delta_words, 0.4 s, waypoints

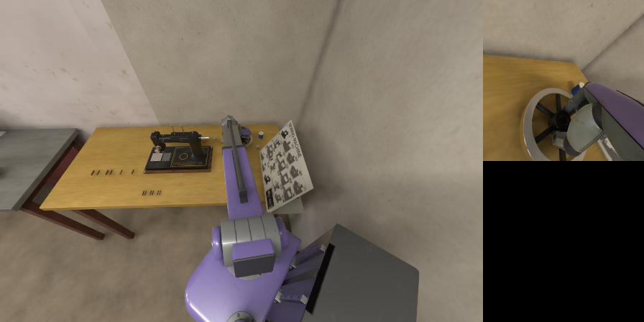R 10 827 829, 0 100 0, 82 0 57, 11, tips 15 24 122, 16 68 123, 7 32 71, -8 28 66, -17 31 56. Base. Head -55 52. Camera 1670, 0 79 61, 100 0 0

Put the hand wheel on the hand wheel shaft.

R up 7 tipaway 0 close 11t506540480i507458482m500501499r500500497l500500500 B500500500
